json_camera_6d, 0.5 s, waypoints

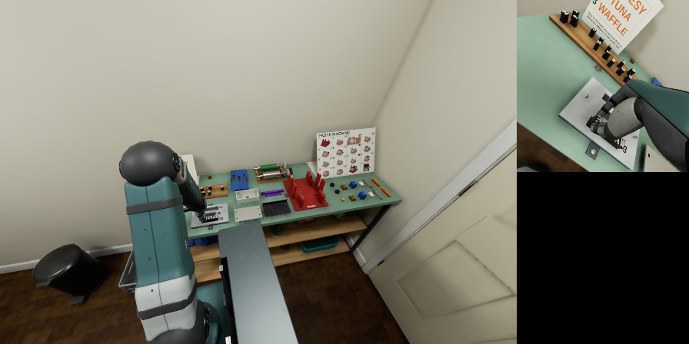R -286 231 875, 1 85 52, -19 -51 84, 5, tips 15 32 124, 15 60 126, 6 44 71. Base. Head -105 41. Camera 797, 0 -75 -66
{"arm": {"position": [-0.286, 0.231, 0.875], "rotation": [-0.982, 0.106, -0.156, -0.188, -0.508, 0.841], "gripper": 0.005, "thumb": [0.015, 0.032, 0.124], "index": [0.015, 0.060, 0.126], "middle": [0.006, 0.044, 0.071]}, "base": [0.000, 0.000, 0.000], "head": [-1.834, 0.721]}

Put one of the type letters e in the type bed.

{"arm": {"position": [-0.285, 0.231, 0.880], "rotation": [-0.982, 0.105, -0.158, -0.189, -0.508, 0.840], "gripper": 0.000, "thumb": [0.015, 0.035, 0.124], "index": [0.016, 0.057, 0.126], "middle": [0.006, 0.043, 0.072]}, "base": [0.001, 0.000, 0.000], "head": [-1.826, 0.721]}
